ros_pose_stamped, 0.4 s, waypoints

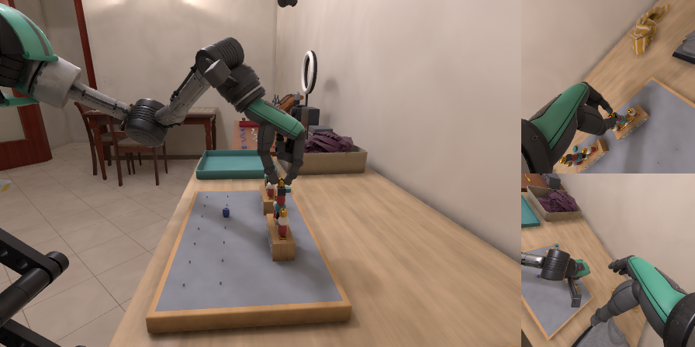R 552 4 426, 0 0 -100, 86 52 0, 96, tips 15 -12 123, 21 106 124, 4 106 125, -13 107 122, -28 104 102. L 609 86 163, 1 0 -100, -100 9 -1, 2, tips 15 -34 124, 16 -58 125, 7 -45 62, -10 -42 56, -22 -42 51. Camera 576 -359 319, -1 95 -32, 100 1 1
right_pose: {position: {x: 0.5523, y: 0.0039, z: 0.4260}, orientation: {x: -0.492, y: -0.871, z: 0.001, w: 0.001}}
right_gripper: {position: 0.0960}
right_thumb: {thumb_x: 0.0149, thumb_y: -0.0120, thumb_z: 0.1231}
right_index: {index_x: 0.0211, index_y: 0.1056, index_z: 0.1242}
right_middle: {middle_x: 0.0039, middle_y: 0.1063, middle_z: 0.1253}
right_ring: {ring_x: -0.0125, ring_y: 0.1067, ring_z: 0.1216}
right_little: {little_x: -0.0281, little_y: 0.1044, little_z: 0.1022}
left_pose: {position: {x: 0.6093, y: 0.0859, z: 0.1628}, orientation: {x: -0.676, y: 0.737, z: -0.003, w: 0.003}}
left_gripper: {position: 0.0018}
left_thumb: {thumb_x: 0.0148, thumb_y: -0.0344, thumb_z: 0.1243}
left_index: {index_x: 0.0159, index_y: -0.0576, index_z: 0.1253}
left_middle: {middle_x: 0.0066, middle_y: -0.0450, middle_z: 0.0624}
left_ring: {ring_x: -0.0100, ring_y: -0.0424, ring_z: 0.0561}
left_little: {little_x: -0.0218, little_y: -0.0419, little_z: 0.0511}

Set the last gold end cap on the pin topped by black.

right_pose: {position: {x: 0.5523, y: 0.0040, z: 0.4259}, orientation: {x: -0.492, y: -0.871, z: 0.001, w: 0.001}}
left_pose: {position: {x: 0.6097, y: 0.0859, z: 0.1657}, orientation: {x: -0.676, y: 0.737, z: -0.003, w: 0.003}}
left_gripper: {position: 0.0060}
left_thumb: {thumb_x: 0.0147, thumb_y: -0.0310, thumb_z: 0.1245}
left_index: {index_x: 0.0160, index_y: -0.0600, index_z: 0.1256}
left_middle: {middle_x: 0.0066, middle_y: -0.0450, middle_z: 0.0623}
left_ring: {ring_x: -0.0101, ring_y: -0.0426, ring_z: 0.0558}
left_little: {little_x: -0.0213, little_y: -0.0413, little_z: 0.0518}
